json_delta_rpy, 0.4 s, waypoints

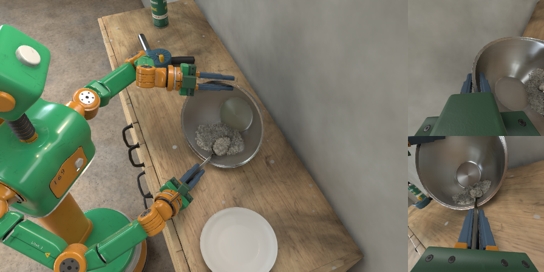R 427 184 33, 11 95 -30, 83 -25 -49, 12. L 440 371 223, 87 46 -17, 13 -55 -83, 16. Camera 650 -280 878, -24 55 -80, 92 40 0

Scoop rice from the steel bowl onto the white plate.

{"right": {"position": {"x": 36.2, "y": -2.4, "z": 14.6}, "rotation": {"roll": -2.5, "pitch": -9.5, "yaw": -3.1}, "grip": 0.10}, "left": {"position": {"x": -0.9, "y": -0.1, "z": 1.5}, "rotation": {"roll": -0.4, "pitch": 0.0, "yaw": -0.1}, "grip": 0.00}}
